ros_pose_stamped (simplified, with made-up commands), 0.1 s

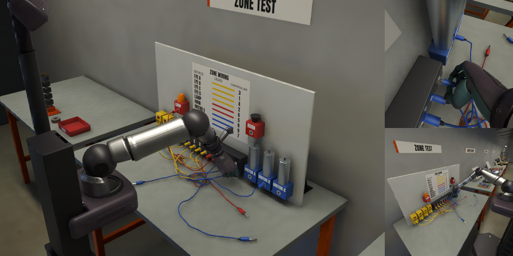R 688 -1 47, 42 26 -87, -3 -95 -31, 2, tips 15 35 105, 18 58 108, 6 45 62, -10 43 56, -22 42 51. Base. Camera -447 -1127 1077, 56 70 -45, 77 -64 -2
pose: {position: {x: 0.6885, y: -0.0014, z: 0.0473}, orientation: {x: -0.965, y: 0.049, z: -0.212, w: 0.148}}
gripper: {position: 0.0020}
thumb: {thumb_x: 0.0146, thumb_y: 0.0346, thumb_z: 0.1051}
index: {index_x: 0.0183, index_y: 0.0579, index_z: 0.1081}
middle: {middle_x: 0.0064, middle_y: 0.0453, middle_z: 0.0622}
ring: {ring_x: -0.0099, ring_y: 0.0435, ring_z: 0.0558}
little: {little_x: -0.0219, little_y: 0.0419, little_z: 0.0508}
base: {forward: 0.0000, left: 0.0000, turn_left: 0.000}

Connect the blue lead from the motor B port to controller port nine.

pose: {position: {x: 0.7026, y: 0.0006, z: 0.0487}, orientation: {x: -0.965, y: 0.045, z: -0.213, w: 0.149}}
gripper: {position: 0.0000}
thumb: {thumb_x: 0.0194, thumb_y: 0.0558, thumb_z: 0.0927}
index: {index_x: 0.0234, index_y: 0.0362, index_z: 0.0931}
middle: {middle_x: 0.0064, middle_y: 0.0453, middle_z: 0.0623}
ring: {ring_x: -0.0101, ring_y: 0.0433, ring_z: 0.0554}
little: {little_x: -0.0217, little_y: 0.0424, little_z: 0.0503}
